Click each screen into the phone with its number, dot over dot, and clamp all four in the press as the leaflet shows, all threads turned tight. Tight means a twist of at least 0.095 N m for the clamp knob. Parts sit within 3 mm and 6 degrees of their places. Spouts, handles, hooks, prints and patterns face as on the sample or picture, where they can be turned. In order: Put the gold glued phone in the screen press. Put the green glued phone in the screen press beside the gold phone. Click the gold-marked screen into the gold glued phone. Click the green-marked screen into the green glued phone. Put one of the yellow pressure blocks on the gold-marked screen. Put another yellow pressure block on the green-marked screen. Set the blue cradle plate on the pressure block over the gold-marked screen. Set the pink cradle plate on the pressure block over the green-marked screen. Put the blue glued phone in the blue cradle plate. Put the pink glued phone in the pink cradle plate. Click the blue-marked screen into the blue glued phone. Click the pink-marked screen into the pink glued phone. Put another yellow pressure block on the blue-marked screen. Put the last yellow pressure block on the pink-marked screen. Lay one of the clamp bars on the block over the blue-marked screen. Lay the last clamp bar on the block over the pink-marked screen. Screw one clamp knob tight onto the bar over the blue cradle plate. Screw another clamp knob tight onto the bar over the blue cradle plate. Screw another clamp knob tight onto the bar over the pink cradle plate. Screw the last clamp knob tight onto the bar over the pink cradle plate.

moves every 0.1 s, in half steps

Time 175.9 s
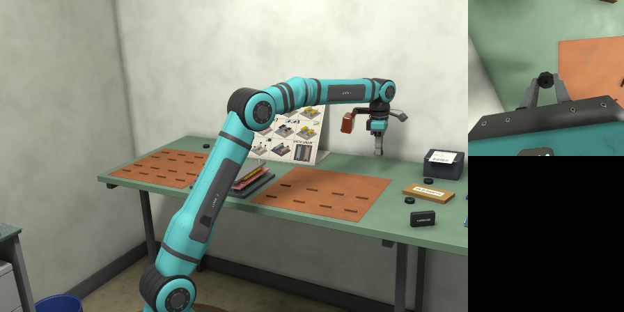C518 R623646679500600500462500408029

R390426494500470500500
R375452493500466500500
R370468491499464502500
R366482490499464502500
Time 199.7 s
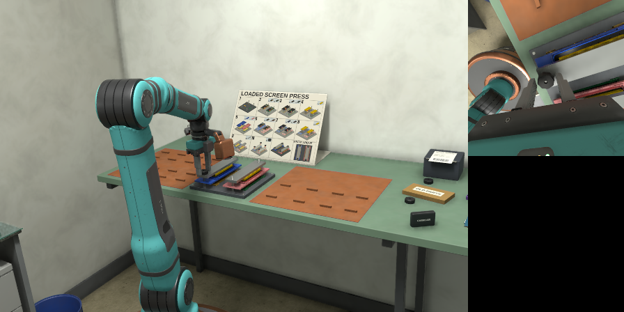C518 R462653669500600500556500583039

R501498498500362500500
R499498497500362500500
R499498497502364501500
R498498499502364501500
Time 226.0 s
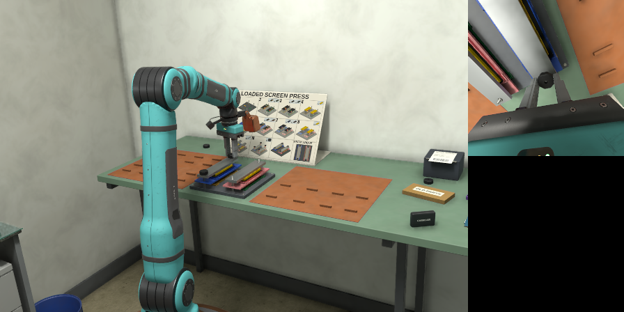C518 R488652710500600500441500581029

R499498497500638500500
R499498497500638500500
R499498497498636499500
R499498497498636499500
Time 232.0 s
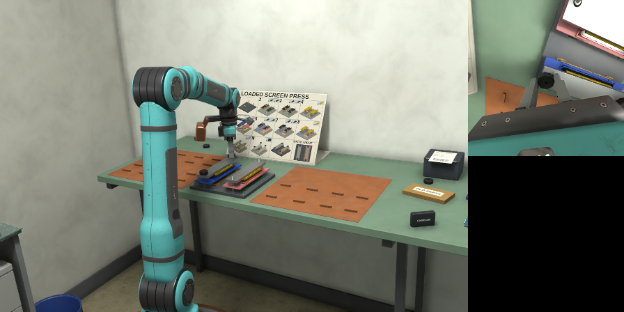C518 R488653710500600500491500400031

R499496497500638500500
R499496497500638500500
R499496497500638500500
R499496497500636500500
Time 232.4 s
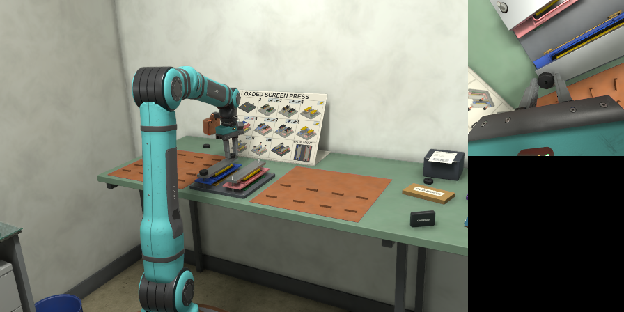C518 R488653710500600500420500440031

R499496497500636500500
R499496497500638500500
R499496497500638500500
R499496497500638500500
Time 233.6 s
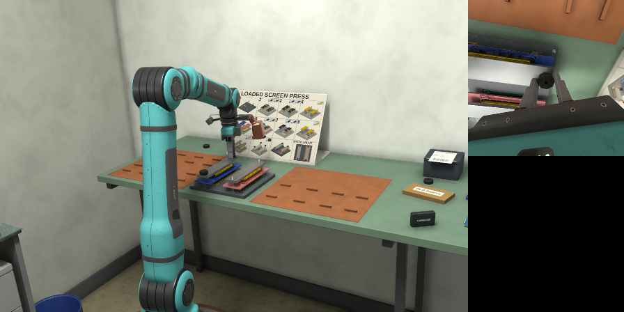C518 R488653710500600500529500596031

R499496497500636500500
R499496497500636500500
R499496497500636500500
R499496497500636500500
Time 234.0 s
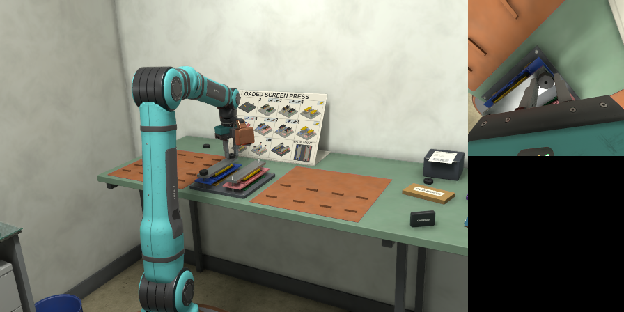C518 R488653710500600500590500543031

R499496497500632500500
R499496497500606500500
R499496497500572500500
R499496497500536500500
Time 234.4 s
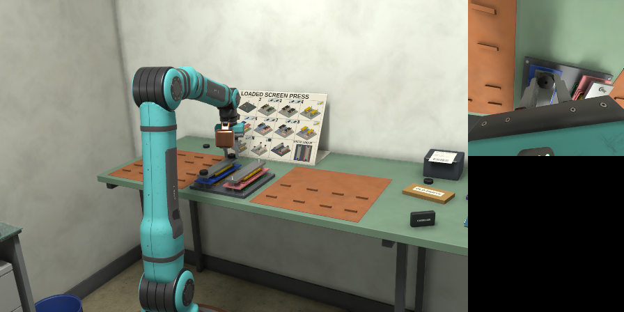C518 R488653710500600500599500485031

hold
R499496497500504500500
hold
hold
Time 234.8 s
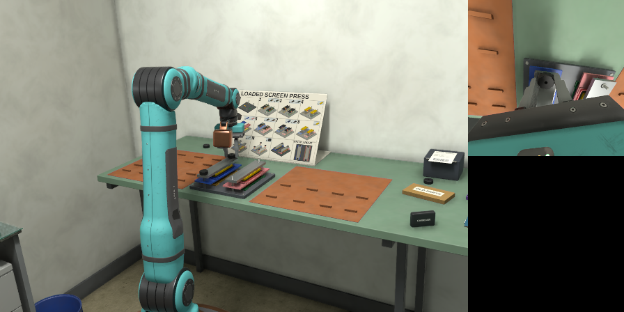C518 R488653710500600500598500480031

R499496497500486500510
R499496497500468500508
R499496497500430500500
R498498499500396500500
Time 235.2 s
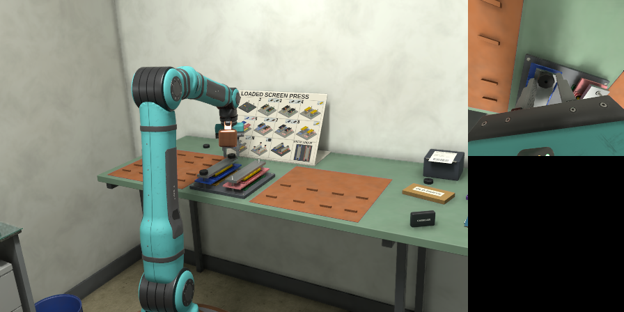C518 R488653710500600500600500506039

R500500500500372500500
R500498500500364500500
R501498498500364500500
R499498497500364500500
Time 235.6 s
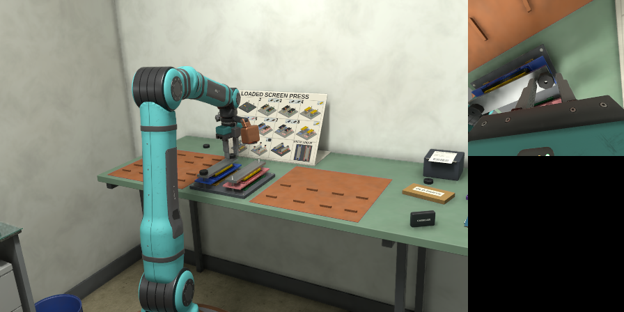C518 R488653710500600500564500577039

R499498497500364500500
R499498497501362498500
R498498499501362498500
R499498497502364501500
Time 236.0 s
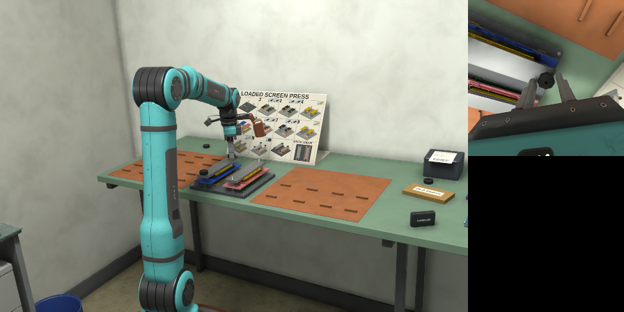C518 R488653710500600500485500599039

R499498497500364500500
R501496498500364500500
R498496499500362500500
R498496499502364501500
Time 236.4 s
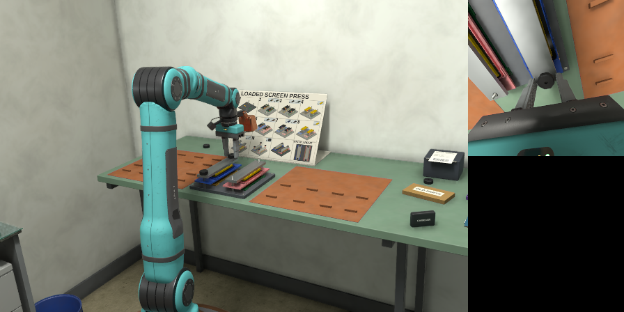C518 R488653710500600499417501555039

R499498497502364501500
R501498498502364501500
R501498498500362500500
R500498500500362500500
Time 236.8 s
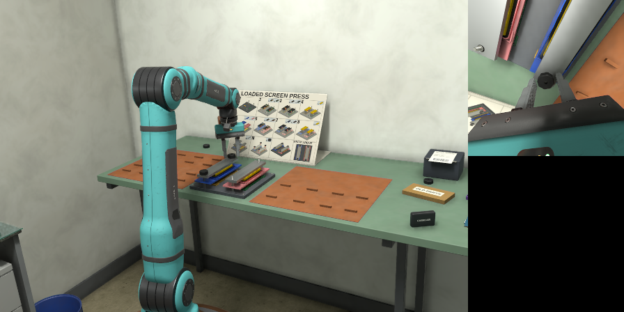C518 R488653710500600500403500475039

R499498497500364500500
R499498497500364500500
R499498497500364500500
R500498500500364500500
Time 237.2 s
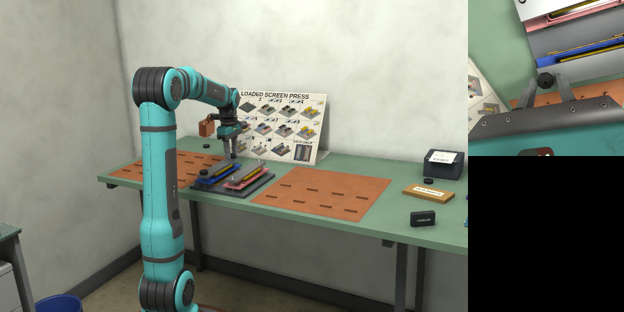C518 R488653710500600501453501411039

R500498500497364501500
R501498498498364499500
R499498497498362499500
R499496497500362500500
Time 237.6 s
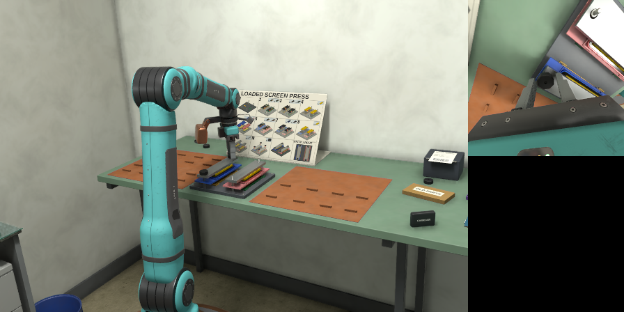C518 R488653710500600500535500406039

R498496499500362500500
R500498500500372500500
R498498499500410500500
R499498497
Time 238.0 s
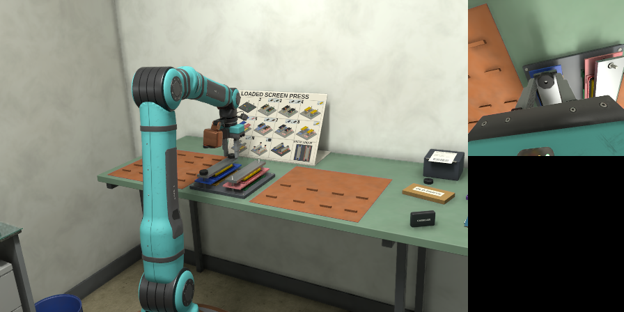C518 R488653710500600501587500450039

hold
R499498497500498500486
hold
hold
hold
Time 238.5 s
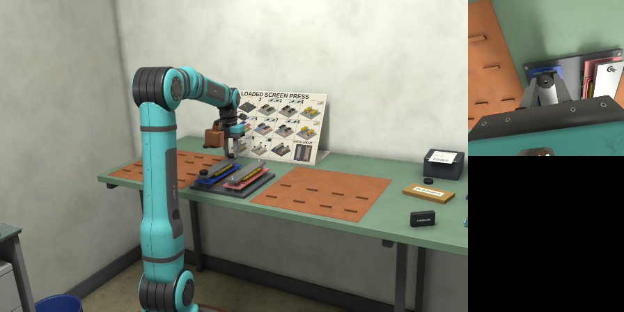C518 R488653710500600500588500452031

R500498500500508500494
R500498500500548500500
R500498500500592500500
R500498500500624500500
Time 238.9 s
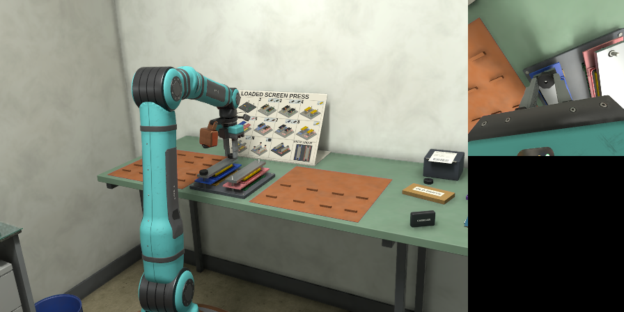C518 R488653710500600500567500426031

R501498498500634500500
R501498498500636500500
R501498498500638500500
R501498498500638500500
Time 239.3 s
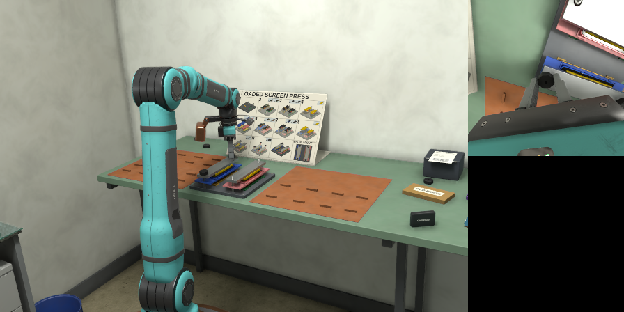C518 R488653710500600500491500400031

R501498498500638500500
R501498498500638500500
R499498497500638500500
R499498496500638500500
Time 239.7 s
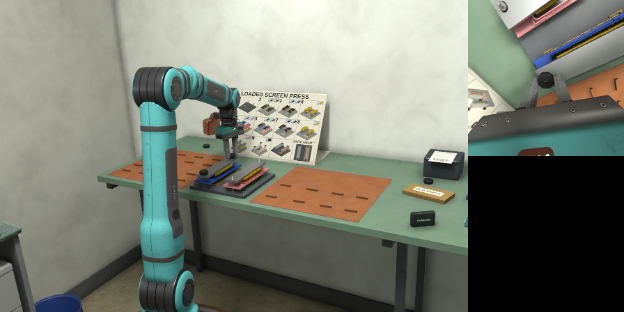C518 R488653710500600500420500440031

R499498496500638500500
R499498496500636500500
R499498496498636499500
R499498496498638499500
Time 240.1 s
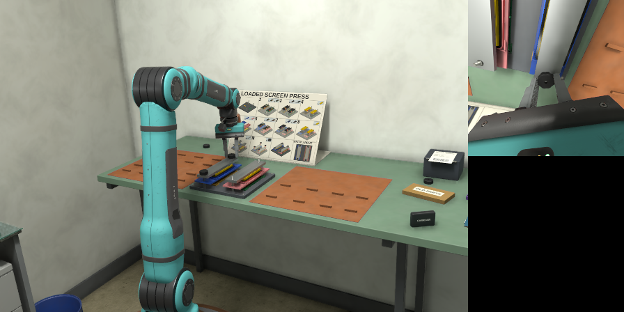C518 R488653710500600500402500518031

R499498496500638500500
R499498496500638500500
R498498495500638500500
R497498497497638501500
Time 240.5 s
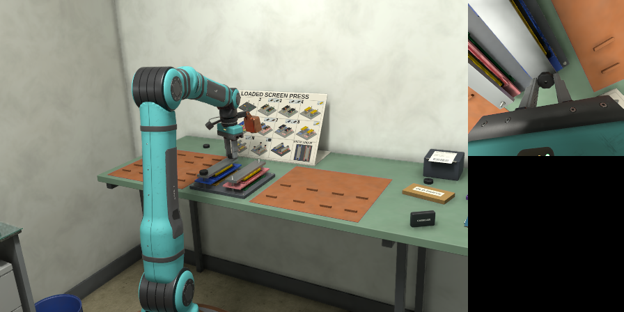C518 R488653710500600501448500585030

R497498497499638502500
R497498497499638502500
R497498497500638500500
R497498497500636500500
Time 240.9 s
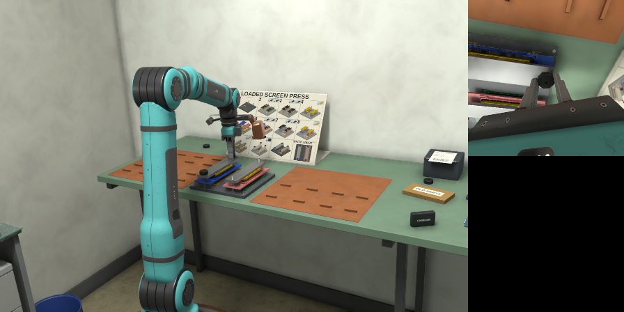C518 R488653710500600500529499596030

R497498497500636500500
R497498497499638502500
R498498499499638502500
R498498499500638500500
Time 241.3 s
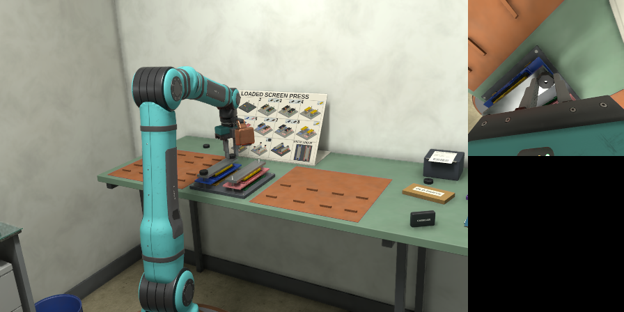C518 R488653710500600500590500543030

R498498499500632500500
R498498499500604500500
R498498499502572501500
R498498499502536501500
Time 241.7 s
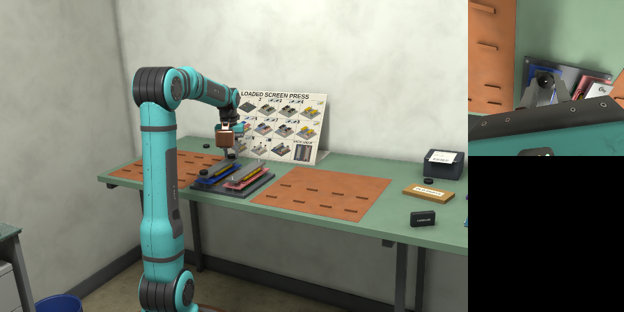C518 R488653710500600500599500485030

R498498499502516501500
hold
hold
hold
R498498499500486500510
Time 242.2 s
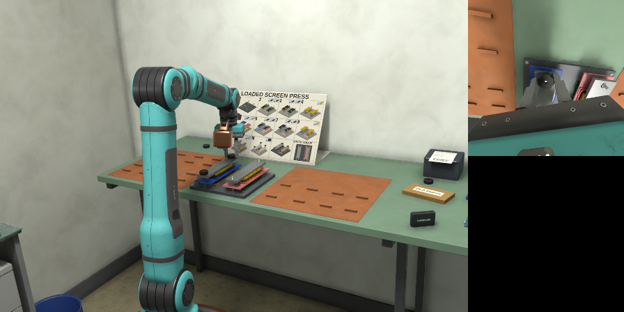C518 R488653710500600500598500481030

R498498499500468500509
R498498499500430500500
R499496497500398500500
R501496498500374500500
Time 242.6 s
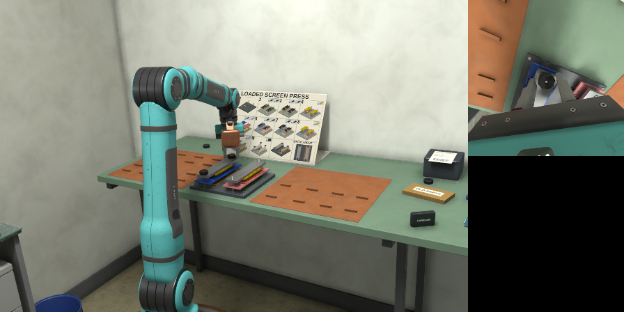C518 R488653710500600500599500516039

R501498498500366500500
R501498498500362500500
R499498497500362500500
R499498497500362500500
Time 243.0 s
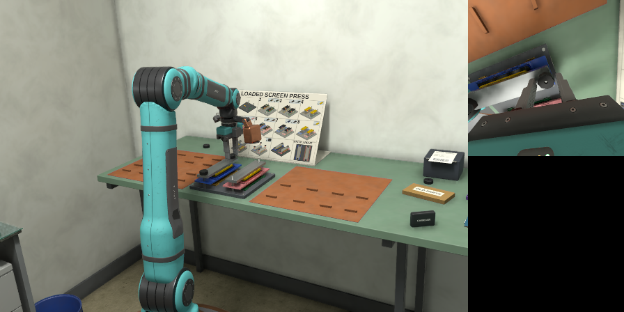C518 R488653710500600500555500583039

R498498499500364500500
R498498499502364501500
R498496499502364501500
R499496497502364501500
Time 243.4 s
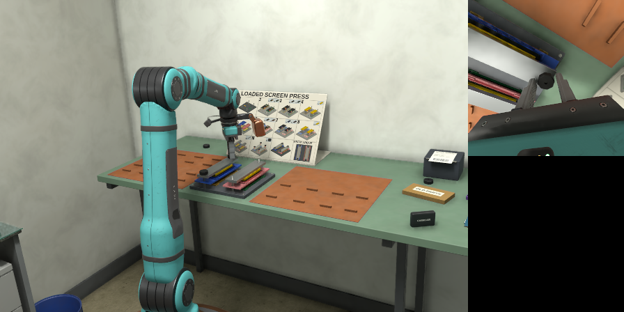C518 R488653710500600500475500597039

R501498498500364500500
R501498498500364500500
R501498498500362500500
R499498497502362501500
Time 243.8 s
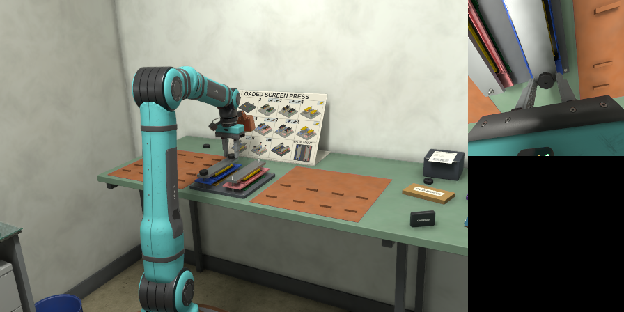C518 R488653710500600499411500547039

R499498497502362501500
R499498497502364501500
R498496499500364500500
R498496499500364500500
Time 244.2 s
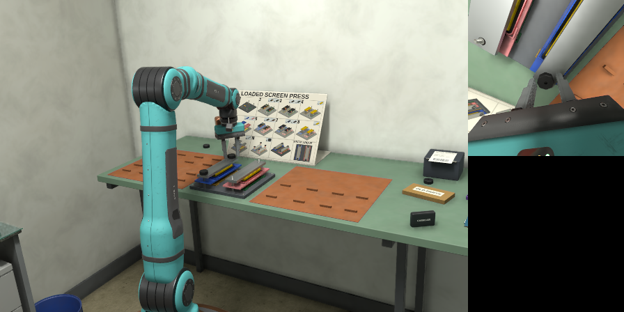C518 R488653710500600500406500465039

R500498500500364500500
R501498498499364502500
R501498498499364502500
R499498497500362500500
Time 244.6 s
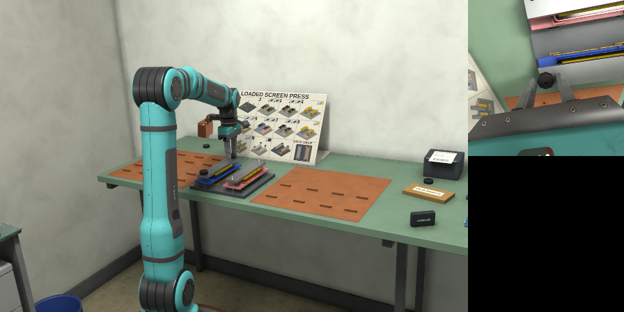C518 R488653710500600500463500407039

R499498497500362500500
R499498497500364500500
R500498500500364500500
R500498500500364500500
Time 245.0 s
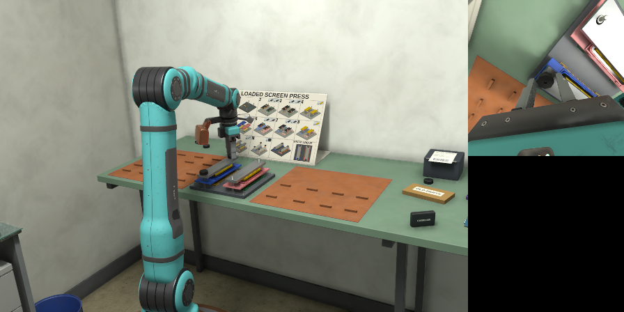C518 R488653710500600500544500410039

R498498499500370500500
R499496497498410499500
R499498497498454499500
hold
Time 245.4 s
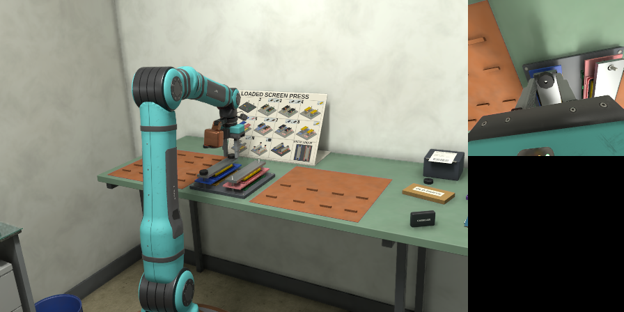C518 R488653710500600500587500451039

R498498499500498500486
hold
hold
hold
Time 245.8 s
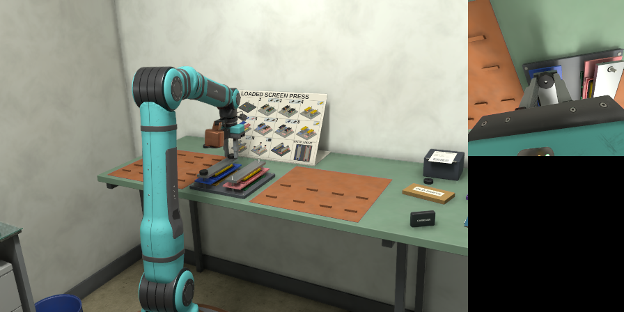C518 R488653710500600500588500452031

R501496498501508498500
R501498498501548498493
R501498498500592500504
R498498499500624500500
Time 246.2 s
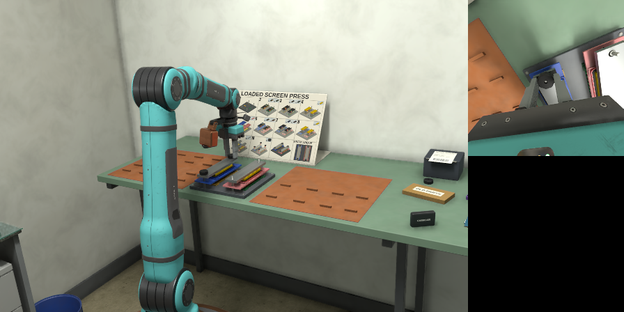C518 R488653710500600500567500426031

R499498497500634500500
R499498497500636500500
R501498498500636500500
R501498498500636500500
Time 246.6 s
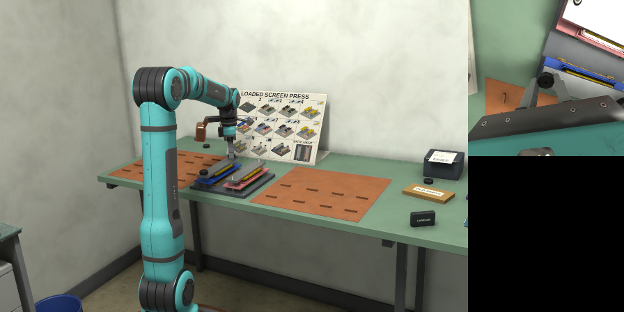C518 R488653710500600500490500400031

R501498498500636500500
R499498497500636500500
R499498497500636500500
R499498497500636500500
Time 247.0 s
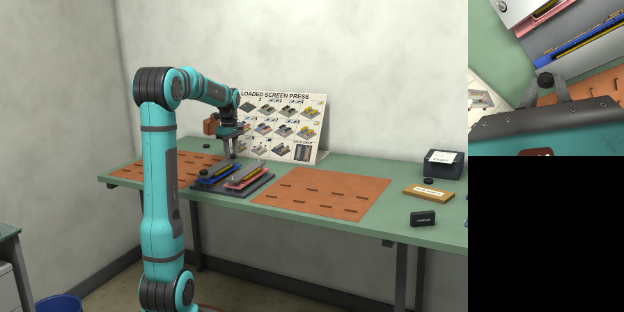C518 R488653710500600500420500440031

R499498496500636500500
R499498496500636500500
R499498496500636500500
R499498496500636500500
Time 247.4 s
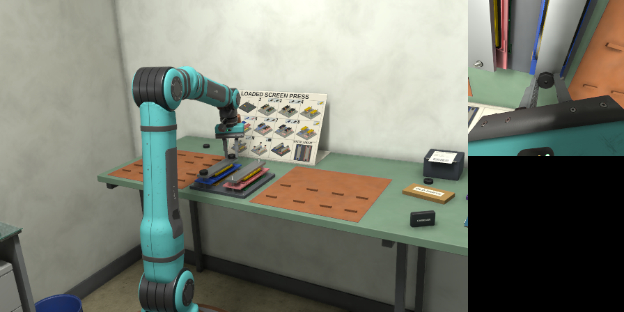C518 R488653710500600501402500519031

R499498496500636500500
R499498496500636500500
R497498497500636500500
R497498497500636500500
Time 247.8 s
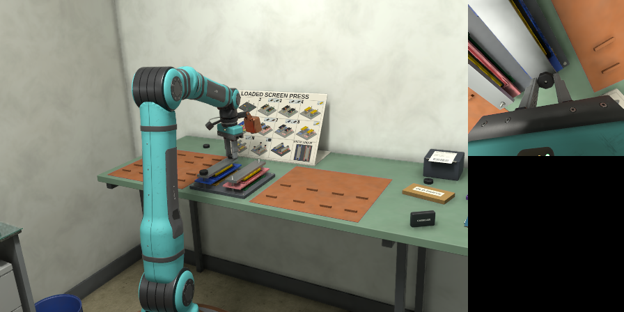C518 R488653710500600501448500586031

R497498497500636500500
R497498497500638500500
R497498497499638502500
R497498497499636502500
